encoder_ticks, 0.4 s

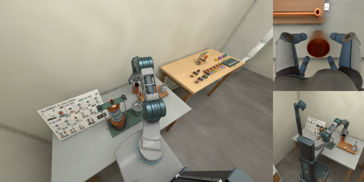R joints 37 -19 48 77 0 54 -62, 643 -244 126, 0 0 -100, 71 70 0, 102, tips 0 -60 157, 61 0 158, 0 61 157, -60 0 157. Torso joints 587. Base. Camera 7 123 837, 57 -34 -75, -51 -86 0
2468,1832,2599,2929,2044,2667,1342,102,0,-60,157,61,0,158,0,61,157,-60,0,157,587,0,0,2048

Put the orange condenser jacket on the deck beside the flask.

2467,1833,2628,2932,2044,2632,1342,100,0,-59,157,60,0,158,0,59,157,-59,0,157,587,0,0,2048
